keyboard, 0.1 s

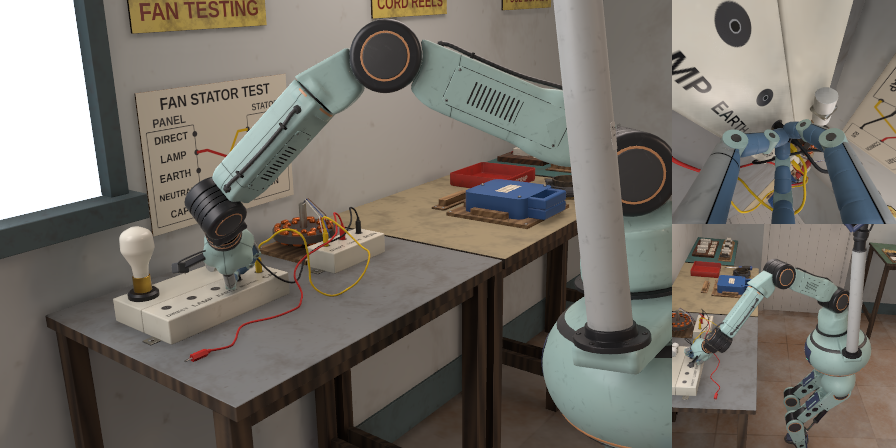R -210 450 1265, -4 68 73, 5 -73 68, 0, tips 0 -2 140, 9 2 144, -10 3 144. Base. Camera 517, -1 28 96, 100 5 0

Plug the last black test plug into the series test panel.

> r2 thumb 0 -15 7 index 19 10 13 middle -18 10 12
